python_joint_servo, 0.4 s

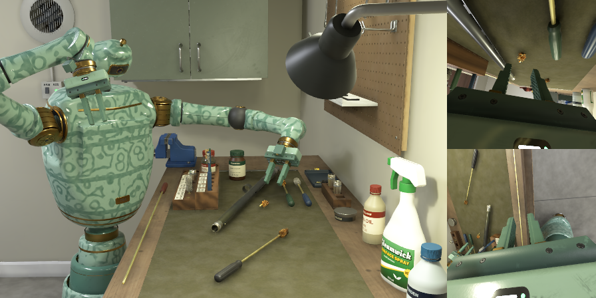R joints 142 55 -89 116 -115 125 -121, 427 -246 1222, 37 0 -93, -61 -76 -24, 24. L joints 91 50 -82 64 -79 87 -100, 611 280 975, 12 -68 -72, 99 16 1, 38. Torso joints 287. Base. Camera 1545 -929 1397, -68 71 -20, 72 69 -1
right.servo_j([2.475, 0.968, -1.561, 2.022, -2.014, 2.184, -2.111])
right.gripper.move(0.024)
left.servo_j([1.581, 0.870, -1.428, 1.115, -1.387, 1.515, -1.742])
left.gripper.move(0.038)
torso.move(0.287)
base.move(0.000, 0.000, 0.000)

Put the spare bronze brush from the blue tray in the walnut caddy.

left.servo_j([1.517, 0.797, -1.422, 1.110, -1.387, 1.422, -1.701])
